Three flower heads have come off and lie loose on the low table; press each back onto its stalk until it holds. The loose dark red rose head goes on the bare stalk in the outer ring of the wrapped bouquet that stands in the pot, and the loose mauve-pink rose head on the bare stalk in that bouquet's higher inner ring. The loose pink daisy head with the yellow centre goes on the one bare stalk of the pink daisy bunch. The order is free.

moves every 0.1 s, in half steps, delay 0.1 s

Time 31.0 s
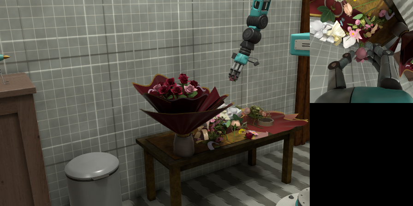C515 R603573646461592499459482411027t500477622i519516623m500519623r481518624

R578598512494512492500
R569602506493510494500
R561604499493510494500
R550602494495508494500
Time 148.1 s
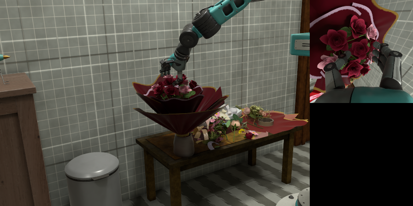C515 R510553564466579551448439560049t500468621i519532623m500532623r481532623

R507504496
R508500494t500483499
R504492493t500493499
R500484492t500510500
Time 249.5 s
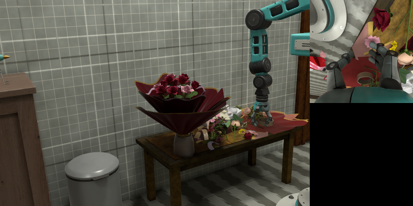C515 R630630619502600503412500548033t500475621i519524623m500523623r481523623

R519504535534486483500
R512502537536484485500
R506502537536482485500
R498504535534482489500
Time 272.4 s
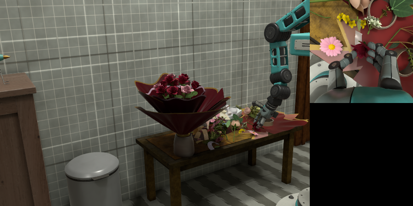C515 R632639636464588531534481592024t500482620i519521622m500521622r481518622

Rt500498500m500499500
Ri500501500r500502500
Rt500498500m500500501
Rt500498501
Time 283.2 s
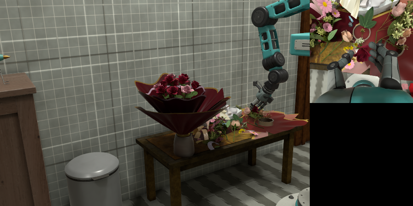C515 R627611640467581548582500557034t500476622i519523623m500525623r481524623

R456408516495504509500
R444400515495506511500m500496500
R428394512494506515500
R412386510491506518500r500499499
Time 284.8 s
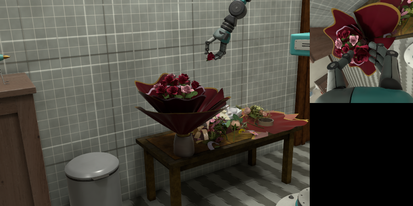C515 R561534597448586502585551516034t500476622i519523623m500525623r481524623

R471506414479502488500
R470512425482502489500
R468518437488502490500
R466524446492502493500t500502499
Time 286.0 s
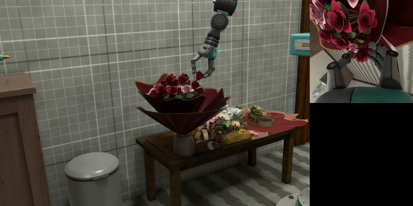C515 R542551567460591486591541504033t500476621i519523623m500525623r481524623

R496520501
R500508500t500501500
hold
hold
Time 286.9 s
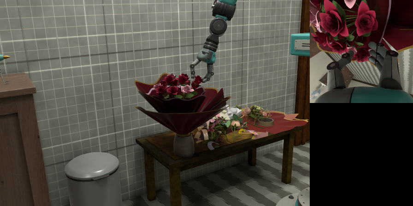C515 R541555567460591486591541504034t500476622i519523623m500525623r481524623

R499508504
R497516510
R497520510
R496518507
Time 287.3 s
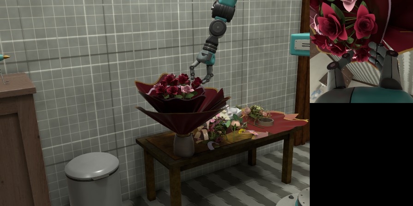C515 R541557568460591486591541504034t500476622i519523623m500525623r481524623

R496514505
R498512501
R498510499m500497499
R498508501
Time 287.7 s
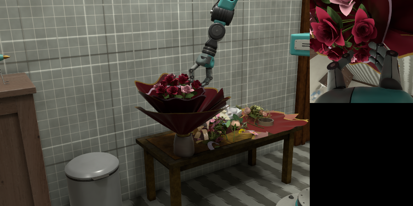C515 R540560569460591486591541504034t500476622i519523623m500525623r481524623

R498506501
R500506500
R500506500
R500506500
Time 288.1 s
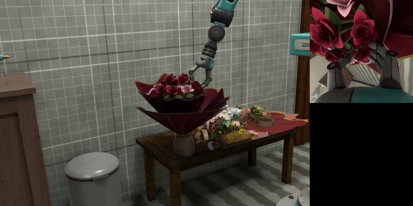C515 R540562569460591486591541504034t500476622i519523623m500525623r481524623

R500504500
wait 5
Rm500498500
hold
hold
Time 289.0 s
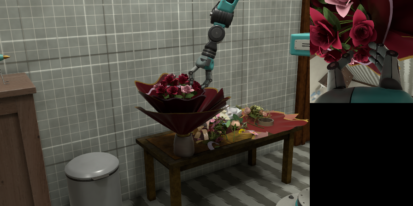C515 R540562569460591486591541504034t500476622i519523623m500525623r481524623

R500502500
R498504499
R498504501m500497500
hold
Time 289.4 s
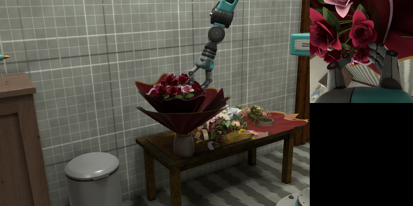C515 R540563569460591486591541504034t500476622i519523623m500525623r481524623

R500500500
hold
R500500500
Rm500497499
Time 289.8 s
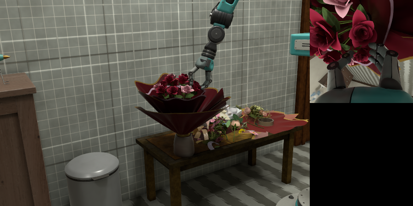C515 R540563569460591486591541504034t500476622i519523623m500525623r481524623

hold
hold
hold
hold
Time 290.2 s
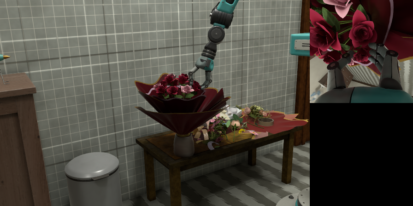C515 R540563569460591486591541504034t500476622i519523623m500525623r481524623

hold
R500496500
R501492498
R501492496
R501496496
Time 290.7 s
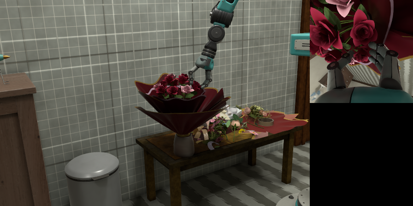C515 R540562569460591486591541504034t500476622i519523623m500525623r481524623

R501500496
R499502496
R499504498
R500506500
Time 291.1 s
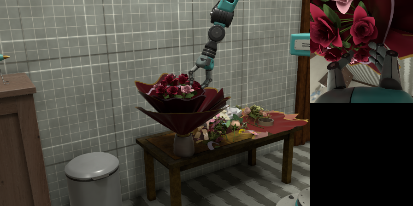C515 R540562568460591486591541504034t500476622i519523623m500525623r481524623

R499506502
R499508502
R498506499
R498504499
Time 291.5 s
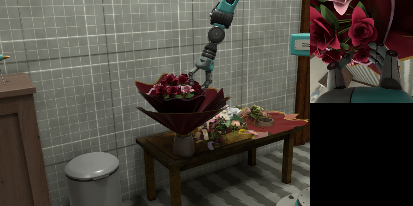C515 R540564568460591486591541504033t500476622i519523623m500524623r481524623

hold
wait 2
Rm500498500
hold
hold
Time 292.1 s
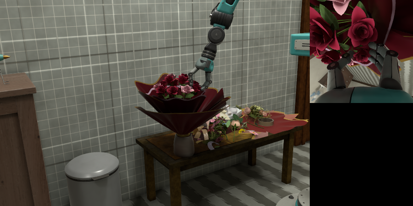C515 R539564568460591486591541504033t500476622i519523623m500524623r481524623

Rt500501499
hold
R500502500
hold
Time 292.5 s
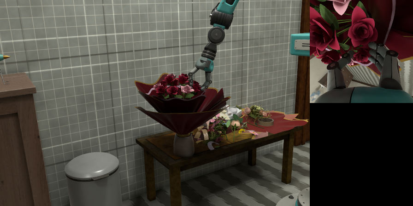C515 R539564568460591486591541504034t500476621i519523623m500525623r481524623

R499504502m500498499
Rt500502500
R500502500
hold
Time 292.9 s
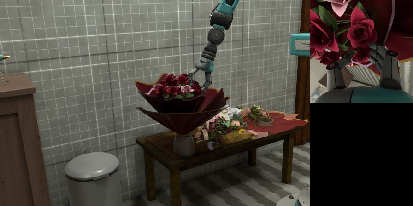C515 R539565569460591486591541504034t500476621i519523623m500525623r481524623

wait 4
Rm500498500
hold
Rt500502500
R500502500m500498500
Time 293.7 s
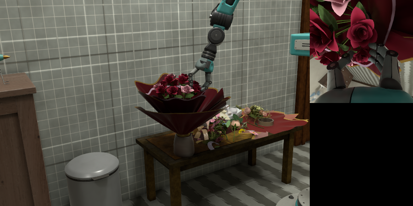C515 R539565569460591486591541504034t500476621i519523623m500525623r481524623

hold
R500502500
R500504500r500499500
hold
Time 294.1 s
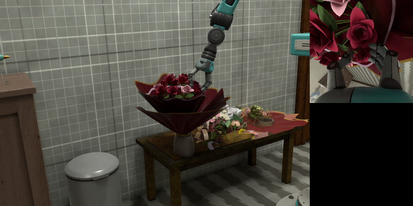C515 R539565569460591486591541504034t500476622i519523623m500525623r481524623

Rt500501500r500499501
hold
hold
Rr500498500
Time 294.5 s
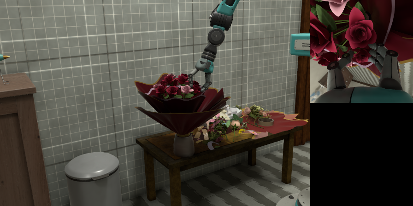C515 R539565569460591486591541504034t500476622i519523623m500525623r481524623

hold
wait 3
R500498500r500498499
R500494500
R500490500
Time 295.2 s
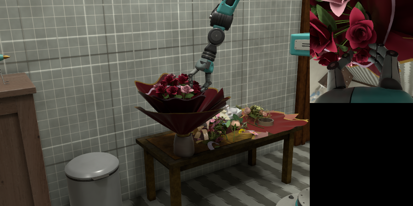C515 R539565569460591486591541504034t500476622i519523623m500525623r481523623

R501488498
R502486499
R503486497
R503488497
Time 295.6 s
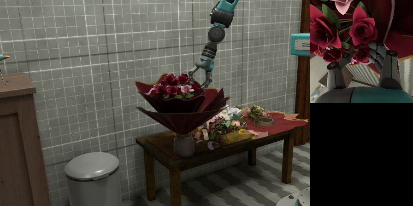C515 R540562568460591486591541504034t500476622i519523623m500525623r481523623

R502490499r500499500
hold
R500498500
Rt500502499
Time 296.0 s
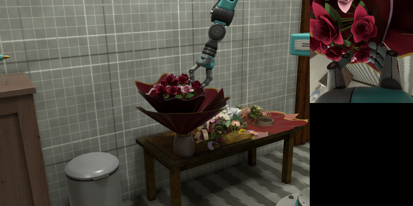C515 R540561568460591486591541504034t500476622i519523623m500525623r481523623

Rr500499499
hold
hold
hold
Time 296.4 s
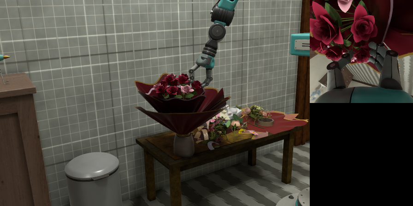C515 R540561568460591486591541504034t500476621i519523623m500525623r481523623

Rt500502500
hold
hold
R498500501502502499500r500500501
R495498503507504496500
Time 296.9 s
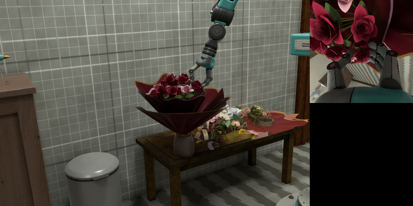C515 R540561568460591486591541504034t500476622i519523623m500525623r481523622

R493498502510506495500
R493500502509506496500
hold
hold
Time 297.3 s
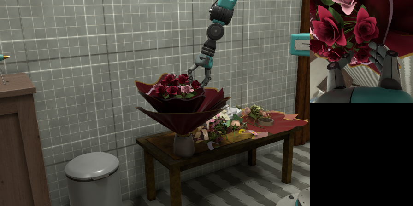C515 R539560569462592493592538503034t500476622i519523623m500525623r481524623

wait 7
R499500498
R499504498
R500506500m500497500
R500506500
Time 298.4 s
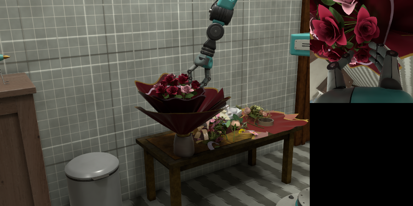C515 R539561568462592494592538503034t500476622i519523623m500525623r481524623

R500506500
R500506500
R500506500m500498499
R500506500
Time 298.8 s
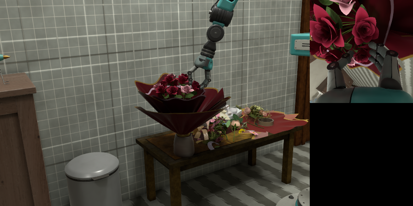C515 R539562568462592494592538503034t500476622i519523623m500525623r481524623

R500506500
hold
hold
hold
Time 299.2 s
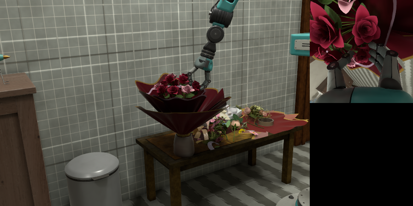C515 R539563568462592494592538503033t500476622i519523623m500524623r481524623

hold
hold
Rm500499500
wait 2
R500502500
R498504499
R498504499
R498504499
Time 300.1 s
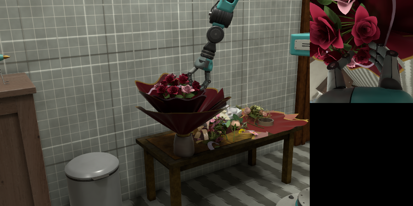C515 R538563568462592494592538503033t500476622i519523623m500524623r481523623

hold
Rm500500501
Rm500501500
hold
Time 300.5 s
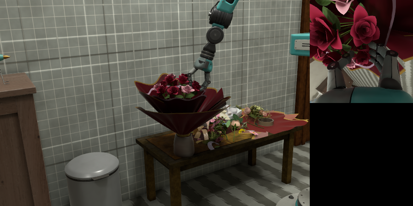C515 R538564568462592494592538503034t500476622i519523623m500525623r481523623

Rt500501500
hold
Rm500499500
Rr500500499
hold
Rt500500499
R502500501501500502500t500496500i500503500m500503500r500503500
R502500499501500504500t500494500i500505500m500504500r500505500
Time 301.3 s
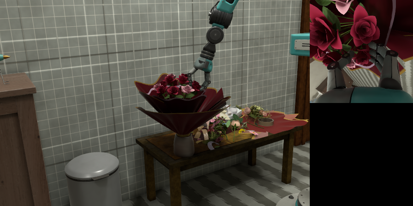C515 R538564568462592494592538503033t500476622i519523623m500525623r481524623

R502500499501500504500t500493500
Rt500496500i500503500r500503500
hold
hold
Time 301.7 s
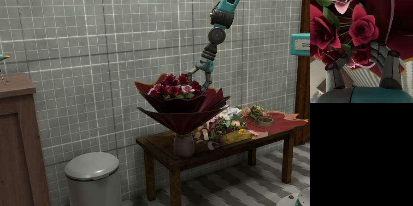C515 R539564568460591495591541503043t500471621i519527623m500528623r481528623

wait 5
R500500500499500502500
R500500500499500504500t500497500i500503500m500502500r500503500
R502500501501500504500
R502498501m500502500
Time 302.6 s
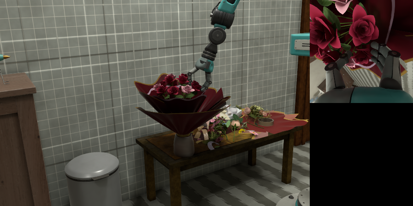C515 R539564568458591494591542503043t500470621i519528623m500528623r481528623

R502494501499500502500
R505490504
R507486504
R507484504
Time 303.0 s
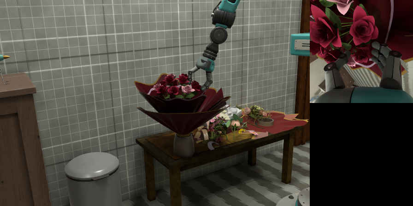C515 R539563568457590494590543503047t500468621i519530623m500530623r481531623

R505482504
R507482504
R510484503
R514490496
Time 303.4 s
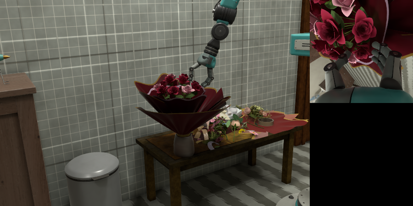C515 R541559569457590494590543503047t500468621i519530623m500530623r481531623

R520498487
R522508483
R521512485
R513510491
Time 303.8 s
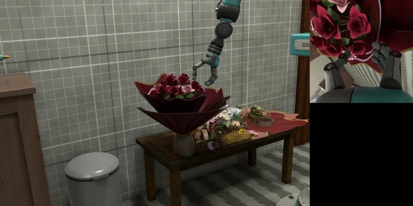C515 R545558567457590494590543503047t500468621i519530623m500530623r481531623

hold
hold
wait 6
R496504499
R494508500
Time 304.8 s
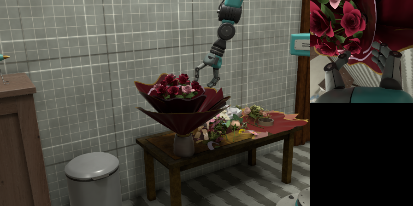C515 R546560566457590494590543503047t500468621i519530623m500530623r481531623

R496508501
R498506501
R498506499
R500506500
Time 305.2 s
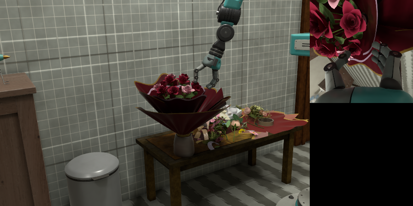C515 R545561566457590494590543503047t500468621i519530623m500530623r481531623

R499504502
R499504502
hold
R500504500
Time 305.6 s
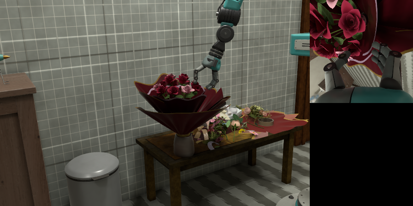C515 R545562566457590494590544503048t500467621i519530623m500530623r481531623

hold
Rt500501500
Rt500502501i500501501
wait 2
R500504500
Rt500503500
hold
R502506501
R502510501t500503500
hold
R502512501
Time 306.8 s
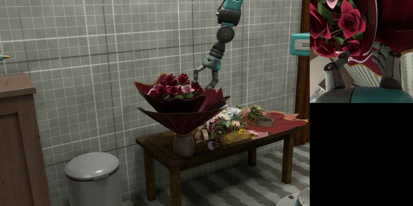C515 R545562566456590494590544503048t500467622i519531623m500530623r481531623

R502512501t500504500
hold
Rt500505500
hold
Rt500506500
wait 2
Rt500506500
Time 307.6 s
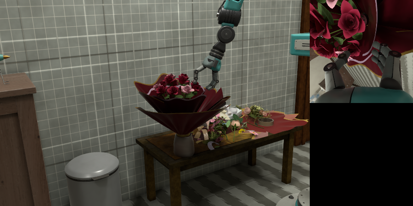C515 R545562566455589494589545503048t500467622i519531623m500530623r481531623

Rt500507500
hold
R502506499
R504498499
R507488498
R507476496
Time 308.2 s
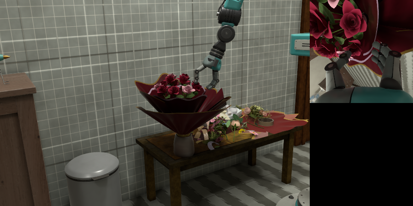C515 R546561566456590494590544503045t500470622i519531623m500530623r481531623

R507464496t500499500
R509460496t500496500
R507472498
R502488499
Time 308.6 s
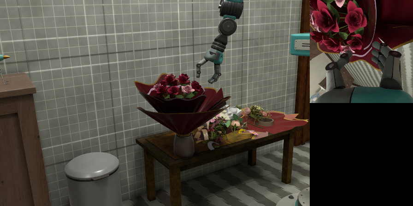C515 R548554565457590494590544503044t500471622i519531623m500530623r481531623

hold
hold
Rt500499500
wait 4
R516488511t500499500m500501500
R535474523502496499500t500496500i500504500m500505500r500504500
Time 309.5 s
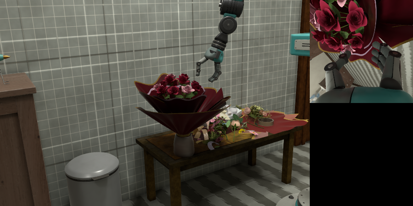C515 R548553565457590494590543503047t500468622i519531623m500530623r481531623

R547472532504492499500t500492500i500507500m500508500r500507500
R553476540506488500500t500491500i500508499m500509500r500509500
R559482548509484498500
R565486554511480497500i500504500
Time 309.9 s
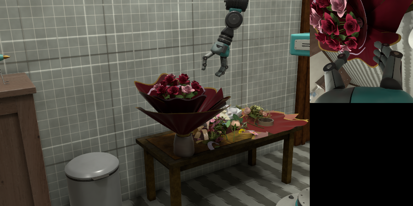C515 R557548572457590495590543510058t500463622i519536623m500536623r481536623

R569492557512476495500
R571496562514472494500
R577502566517466490500
R577506566518462487500
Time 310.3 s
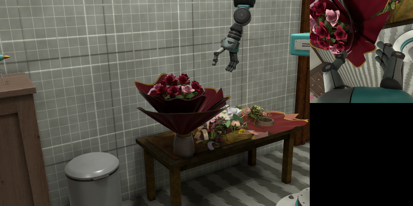C515 R573546585461592496587538530065t500459622i519540623m500540623r481540623

R581514572520456481500
R579522571519450478500
R575532570517446476500
R566542567516444475500
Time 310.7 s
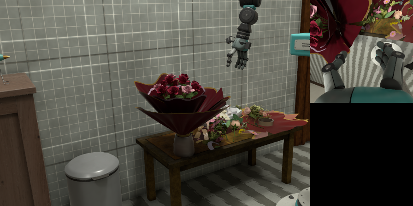C515 R590549601474597499575521562065t500459622i519540623m500540623r481540623

R555556560511440478500
R547570553508438479500
R535582544507438483500
R523594534505438489500
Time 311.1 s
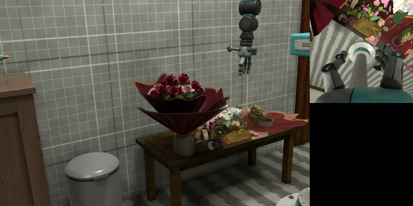C515 R603561615491600500542504591065t500459622i519540623m500540623r481540623

R514602523502442492500
R508606517502446494500
R502606509503450497500
R497602503503454497500
